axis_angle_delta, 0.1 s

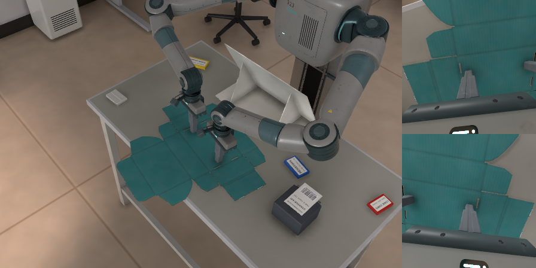R 527 -136 16, 0 5 -100, -14 -99 -5, 0. L 553 46 15, -1 -5 -100, -14 -99 5, 0. Base. Camera 1270 760 1285, -44 -50 -75, -76 65 1

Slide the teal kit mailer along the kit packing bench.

right position: 3.8 0.0 -0.4; rotation: 0.11 -0.08 0.99 3.5
left position: 2.8 0.2 -0.4; rotation: 0.00 0.02 1.00 3.5
base: 0.0 0.0 0.0
